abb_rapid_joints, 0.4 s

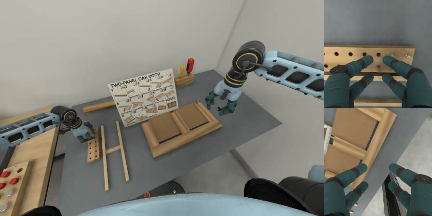R joints 110 72 -101 121 -80 94 4, 399 -277 299, -1 0 -100, -71 -71 0, 36, tips 19 -26 131, 19 26 131, -19 26 131, -19 -26 131. L joints 74 69 -101 92 -98 64 42, 445 390 59, 0 0 -100, 96 29 0, 15, tips 19 15 131, 19 -16 131, -19 -16 131, -19 16 131. Torso joints 771. Base. Camera 129 -8 665, 62 -7 -78, -10 -99 0
T_ROB_R: MoveAbsJ [110.4,71.7,-100.8,120.8,-79.7,94.3,3.9], vmax, fine, tool0;
T_ROB_R: g_MoveTo 35.6;
T_ROB_R: Set_thumb [18.7,-25.6,130.8];
T_ROB_R: Set_index [18.6,26.2,131.5];
T_ROB_R: Set_middle [-18.6,26.2,131.0];
T_ROB_R: Set_ring [-18.6,-26.2,131.2];
T_ROB_L: MoveAbsJ [73.6,69.0,-101.4,92.3,-97.5,63.7,42.5], vmax, fine, tool0;
T_ROB_L: g_MoveTo 14.7;
T_ROB_L: Set_thumb [18.6,15.3,131.2];
T_ROB_L: Set_index [18.6,-15.7,131.1];
T_ROB_L: Set_middle [-18.6,-15.9,131.3];
T_ROB_L: Set_ring [-18.6,15.8,131.3];
Set_torso [771.0];
Set_base [0.0,0.0,0.0];

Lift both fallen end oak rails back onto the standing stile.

T_ROB_R: Set_thumb [18.7,-25.4,131.1];
T_ROB_R: Set_index [18.6,26.1,131.5];
T_ROB_R: Set_ring [-18.6,-26.8,131.1];
T_ROB_L: MoveAbsJ [71.2,67.1,-101.9,88.6,-97.3,60.8,40.5], vmax, fine, tool0;
T_ROB_L: g_MoveTo 14.8;
T_ROB_L: Set_index [18.6,-15.3,131.4];
T_ROB_L: Set_middle [-18.6,-15.8,131.7];
T_ROB_L: Set_ring [-18.6,15.2,131.6];
Set_base [0.0,0.1,0.0];
